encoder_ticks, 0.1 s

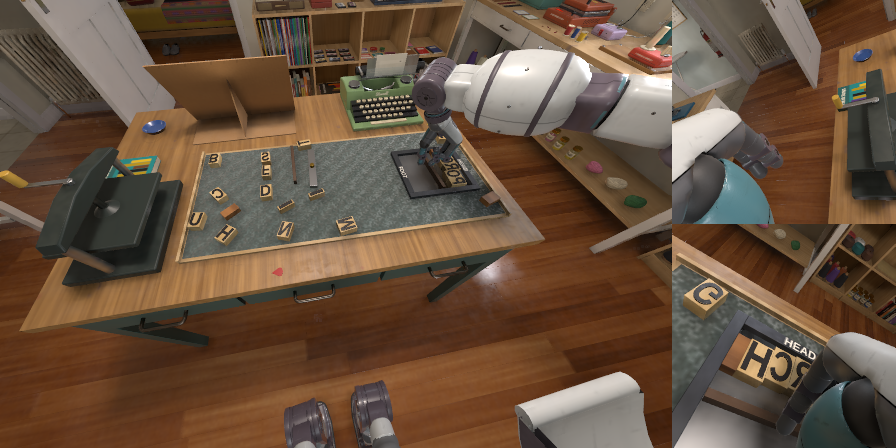R joints 112 60 -94 98 69 -100 139, 710 -440 59, 1 20 -98, -19 -96 -20, 6, tips 21 39 153, 23 77 155, 8 54 93. L joints 146 115 -74 137 82 -99 44, 368 562 396, 0 1 -100, -88 -48 0, 119, tips 22 14 152, 30 -130 154, 6 -130 154. Torso joints 386. Base. Camera 218 -17 563, 53 -12 -84, -23 -97 0
3323,2731,983,3160,2828,910,3630,6,21,39,153,23,77,155,8,54,93,3708,3360,1201,3605,2985,922,2549,119,22,14,152,30,-130,154,6,-130,154,386,0,0,2048

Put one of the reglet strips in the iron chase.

3310,2724,984,3158,2823,917,3638,6,21,38,153,23,77,155,8,54,93,3709,3359,1203,3607,2986,920,2550,119,22,14,152,30,-130,154,6,-130,154,386,0,0,2048
